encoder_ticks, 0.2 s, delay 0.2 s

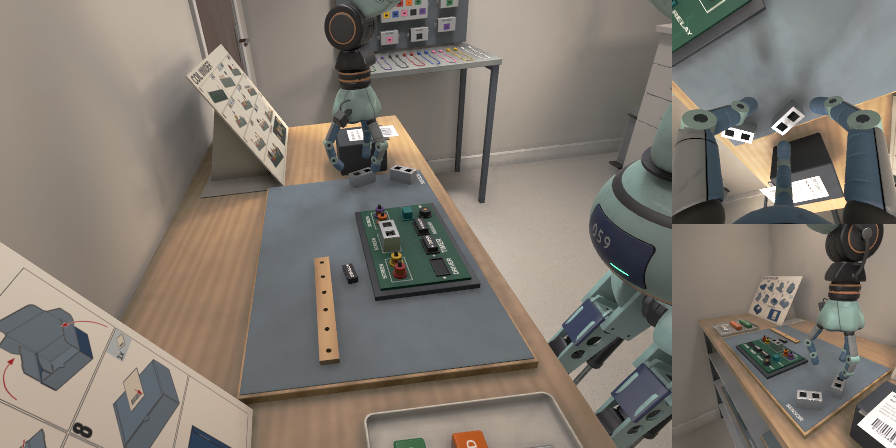R joints 26 33 94 5 47 24, 469 -237 78, 0 1 -100, 59 -81 0, 68, tips 0 -42 146, 36 21 147, -36 21 146. Torso joints 290. Base. Camera 545 551 417, -1 -85 -52, -99 7 -9
2349,2429,3116,2101,2578,2326,68,0,-42,146,36,21,147,-36,21,146,290,0,0,2048

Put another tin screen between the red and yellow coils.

2380,2465,3087,2097,2571,2398,68,0,-42,147,36,21,147,-36,21,146,290,0,0,2048
